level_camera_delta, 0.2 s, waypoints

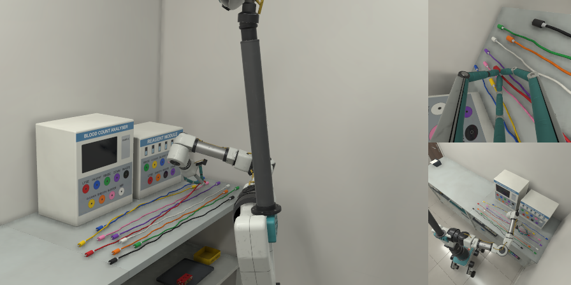R -22 696 2100, 36 62 70, -29 79 -55, 5, tips 0 -8 198, 8 4 199, -8 4 199. Base. Camera 1660, 1 23 97, 100 -6 0

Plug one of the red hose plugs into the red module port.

R472494495501476500495t500508497i486493495m513493495 B500500500
